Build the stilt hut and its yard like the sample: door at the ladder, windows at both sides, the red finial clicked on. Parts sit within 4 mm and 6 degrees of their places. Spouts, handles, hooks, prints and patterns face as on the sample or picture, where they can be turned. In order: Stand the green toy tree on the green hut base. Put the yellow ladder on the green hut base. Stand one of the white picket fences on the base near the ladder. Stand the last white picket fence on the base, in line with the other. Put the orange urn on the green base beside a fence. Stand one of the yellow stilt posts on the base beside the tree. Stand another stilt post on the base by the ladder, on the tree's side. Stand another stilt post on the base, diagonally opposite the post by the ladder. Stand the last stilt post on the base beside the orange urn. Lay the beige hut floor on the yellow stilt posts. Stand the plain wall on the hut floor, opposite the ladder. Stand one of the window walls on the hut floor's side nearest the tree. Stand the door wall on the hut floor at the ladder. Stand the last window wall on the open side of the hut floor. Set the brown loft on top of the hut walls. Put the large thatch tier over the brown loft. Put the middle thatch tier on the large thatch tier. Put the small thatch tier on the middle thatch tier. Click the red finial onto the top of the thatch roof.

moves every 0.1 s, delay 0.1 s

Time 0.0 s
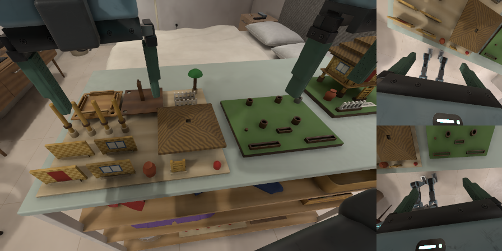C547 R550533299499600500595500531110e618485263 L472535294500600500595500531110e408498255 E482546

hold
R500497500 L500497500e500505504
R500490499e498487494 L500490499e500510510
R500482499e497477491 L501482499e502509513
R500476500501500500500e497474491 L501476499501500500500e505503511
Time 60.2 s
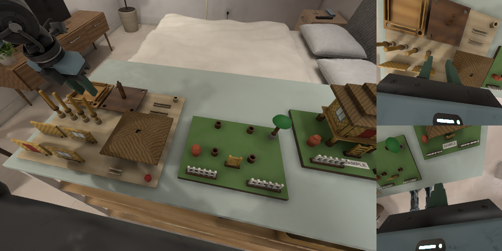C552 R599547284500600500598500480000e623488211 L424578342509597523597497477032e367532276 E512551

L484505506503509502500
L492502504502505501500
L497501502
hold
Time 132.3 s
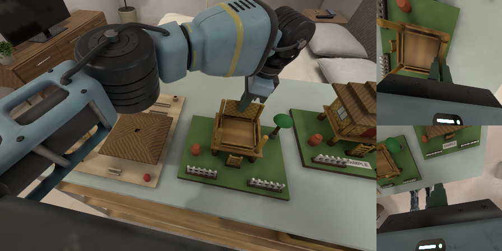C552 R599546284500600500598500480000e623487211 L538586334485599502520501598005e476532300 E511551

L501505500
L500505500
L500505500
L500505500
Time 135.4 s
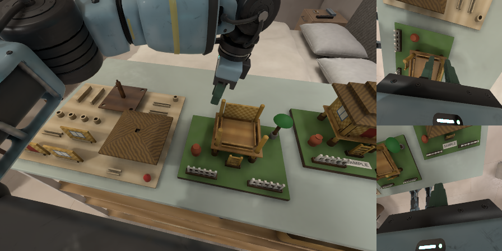C552 R599546284500600500598500480000e623487211 L514575332485599503520500598026e452525308 E512551

L448510495499500500500
L448510496
L448510496
L447511495
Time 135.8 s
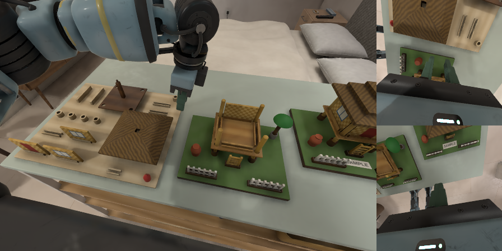C552 R599546284500600500598500480000e623487211 L488579330486599503520500598026e422528309 E512551

L448510495e451504489
L448510496e451503485
L448509496e452505482
L448509496e454505479
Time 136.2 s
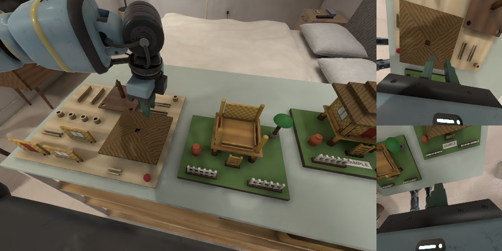C552 R599546284500600500598500480000e623487211 L468583328486599503520500598026e405529305 E511551

L448510496
L449509496
L448510495
L448510496
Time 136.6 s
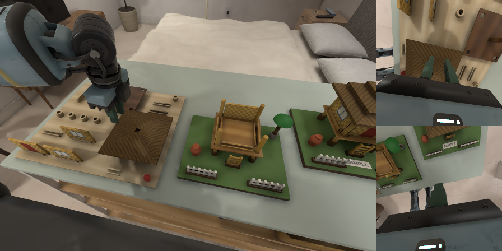C552 R599546284500600500598500480000e623487210 L445587326486599503520500598026e386532295 E512551

L449510496
L450509496
L453508496
L462507497
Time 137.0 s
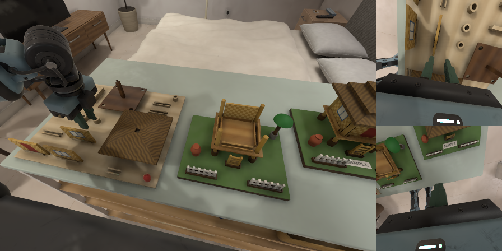C552 R599546284500600500598500480000e623487211 L420592324486599502520500598026e367537276 E512551

L472505498
L483503499
L492501499
L497501500
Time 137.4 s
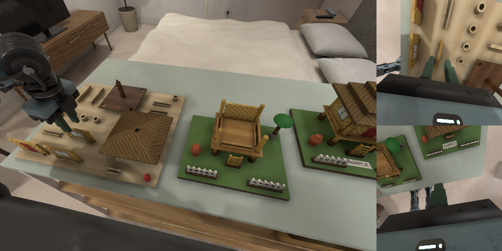C552 R599546284500600500598500480000e623487211 L412593323486599502520501598026e363538271 E512551

hold
L500500500
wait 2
L500506500
L500512500
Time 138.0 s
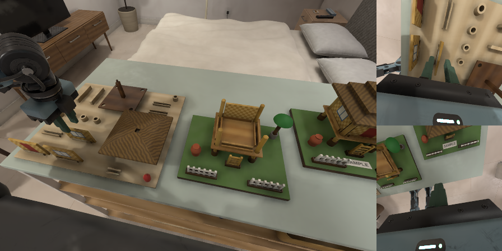C552 R599546284500600500598500480000e623487211 L411594323485599503520501598026e363538270 E512551

L500516500e500499501
L500518499501499500500
L500515500
L500512500500500500500
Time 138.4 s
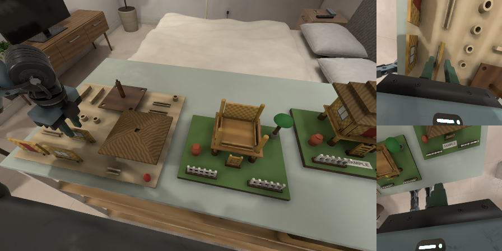C552 R599545284500600500598500480000e623487210 L412600323485599503519500598026e363538270 E511551

L500507500
hold
hold
L500500500500500500474
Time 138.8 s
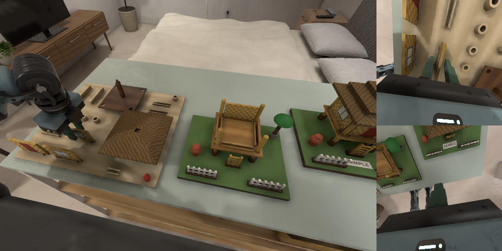C552 R599545284500600500598500480000e623487210 L411603323485599503520500598026e363539270 E512551

hold
L500500500
hold
hold
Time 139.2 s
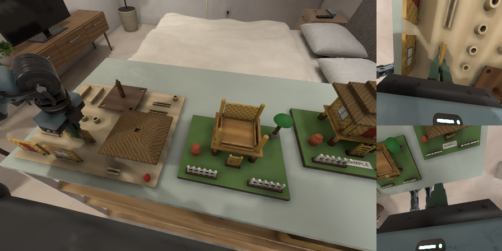C552 R599545284500600500598500480000e623487210 L411603323485599503520500598005e363539270 E512551

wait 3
L500492500
L500483500
L502478500500501500500
L506476500500502500500
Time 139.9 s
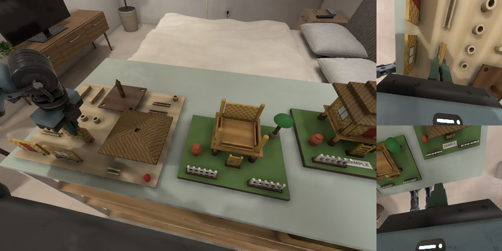C552 R599545284500600500598500480000e623487210 L412598323485599503520500598005e363538270 E512551

L513474500500504500500
L521473500500507500500
L533474499499511501500
L542476499500514500500
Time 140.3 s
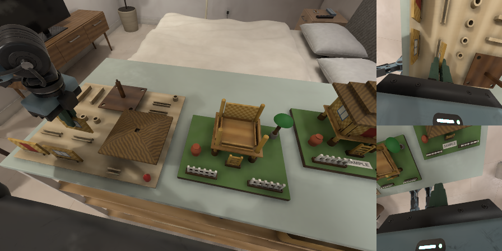C552 R599545284500600500598500480000e623487210 L419587323486599504528500596005e367534276 E511551

L548481499500516500500
L551486499500517500500e529488532
L552489499500517500500e532487530
L552491499500517500500e535488529
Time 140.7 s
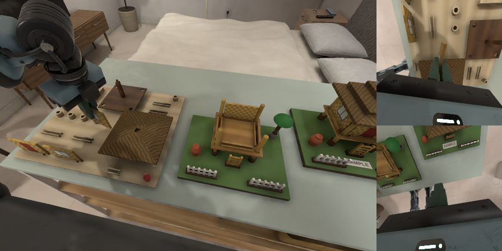C552 R599546284500600500598500480000e623487211 L437580322486599507548500588005e376531286 E511551

L552492498499518499500e537490527
L552491498500518499500
L552490499500517500500
L552491499500517500500
